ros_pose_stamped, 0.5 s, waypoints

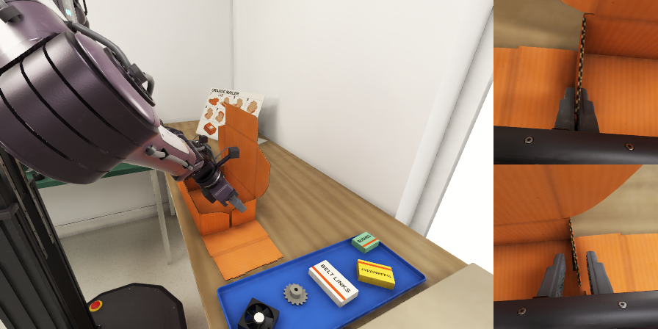R 442 -135 75, 59 3 -81, 4 -100 0, 25. L 419 117 24, 53 2 -85, 4 -100 0, 3. Base. Camera 232 -653 465, 37 82 -43, 91 -41 1
right_pose: {position: {x: 0.4421, y: -0.1354, z: 0.0745}, orientation: {x: -0.950, y: -0.018, z: -0.311, w: 0.007}}
right_gripper: {position: 0.0252}
left_pose: {position: {x: 0.4190, y: 0.1169, z: 0.0238}, orientation: {x: -0.961, y: -0.020, z: -0.275, w: 0.006}}
left_gripper: {position: 0.0026}
base: {forward: 0.0000, left: 0.0000, turn_left: 0.000}

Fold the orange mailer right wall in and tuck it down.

right_pose: {position: {x: 0.4323, y: -0.2261, z: 0.1001}, orientation: {x: -0.964, y: -0.009, z: -0.251, w: 0.088}}
right_gripper: {position: 0.0002}
left_pose: {position: {x: 0.4189, y: 0.1166, z: 0.0232}, orientation: {x: -0.961, y: -0.019, z: -0.275, w: 0.006}}
left_gripper: {position: 0.0000}
base: {forward: 0.0000, left: 0.0001, turn_left: 0.000}
